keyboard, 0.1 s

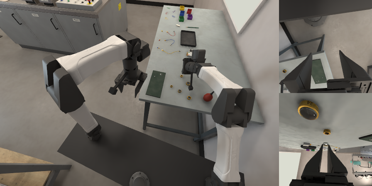R 313 594 560, 0 64 77, -100 0 0, 14. L -55 472 300, 0 100 -4, -92 2 39, 75. Camera 1493, 0 84 54, 100 0 0

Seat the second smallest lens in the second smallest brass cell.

R> f3 s2 x3
